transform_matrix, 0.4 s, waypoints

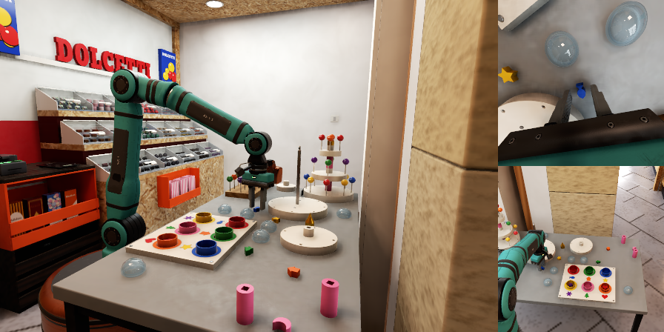R 588 245 803, 0 0 -100, -100 -8 0, 36. Camera 1222 -545 1101, -64 75 -15, 76 65 1
matrix: 0.076 -0.997 -0.003 0.588 -0.997 -0.076 0.000 0.245 0.000 0.003 -1.000 0.803; gripper: 0.036

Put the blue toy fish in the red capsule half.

matrix: 0.076 -0.997 -0.003 0.588 -0.997 -0.076 0.000 0.245 -0.001 0.003 -1.000 0.801; gripper: 0.013
